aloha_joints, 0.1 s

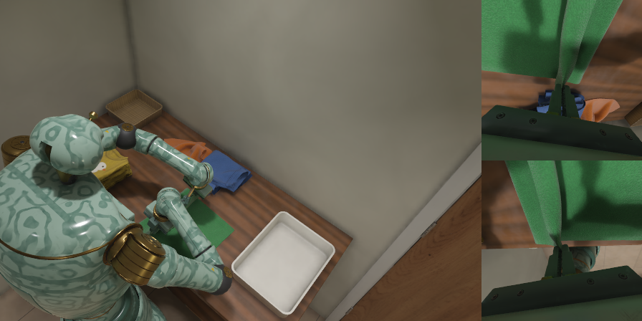R joints 40 28 -64 130 99 -122 -56, 266 -45 75, -16 27 -95, 0 -96 -27, 4. L joints 84 -8 -100 67 102 -110 -68, 492 -45 75, 19 26 -95, 1 96 27, 4. Torso joints 319. Base. Camera -142 -610 1249, 57 34 -75, 61 -79 10
[1.460, -0.146, -1.742, 1.162, 1.775, -1.918, -1.181, 0.04, 0.701, 0.497, -1.122, 2.272, 1.720, -2.122, -0.969, 0.04, 0.319, 0.000, 0.000, 0.000]

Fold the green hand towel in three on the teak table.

[1.418, -0.224, -1.768, 1.045, 1.734, -1.906, -1.211, 0.00, 0.582, 0.540, -1.045, 2.262, 1.641, -2.061, -1.120, 0.00, 0.319, 0.000, 0.000, 0.000]
